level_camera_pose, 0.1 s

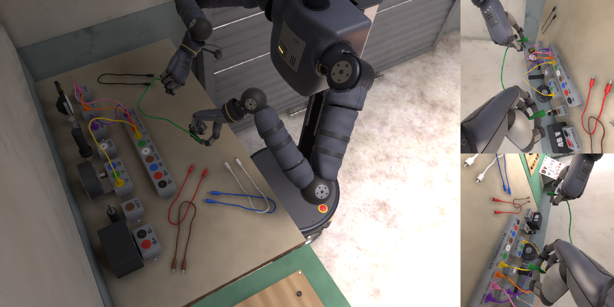R -215 979 945, -71 70 -4, 6 0 -100, 1, tips 18 34 106, 19 56 108, 6 45 63, -11 43 56, -22 42 51. L -99 979 719, -45 70 -56, 78 0 -62, 1, tips 18 -34 106, 19 -56 108, 7 -45 62, -10 -43 56, -22 -42 51. Base. Camera 1214, 0 82 57, 100 0 0
R446745486429570496506500400001t500500500i500500500m500500500r500500500l500500500 L475745430455570444578500438001t500500500i500500500m500500500r500500500l500500500 B500500500

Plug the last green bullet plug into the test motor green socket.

R445746485429570496506500400000t501509496i501491495l500500501 L474745430455570444578500438000t500493497i501508495l501500500
